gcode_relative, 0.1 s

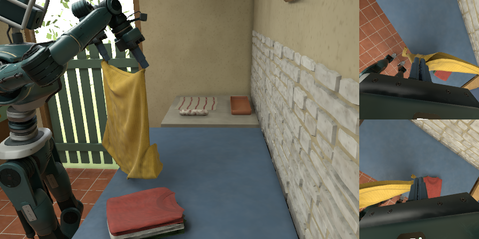R 528 -211 1296, 45 8 -89, 53 -82 20, 0. L 357 32 1296, 34 6 -94, 55 -82 15, 4. Base. Camera 595 -1273 1449, 4 95 -32, 100 -6 -4

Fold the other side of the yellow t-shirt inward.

T1 G91 G1 X3.0 Y2.6 Z-7.4 A0.1 B-0.2 C-0.1 S0.5
T2 G91 G1 X3.2 Y2.2 Z-7.1 A0.1 B0.2 C0.0 S6.1
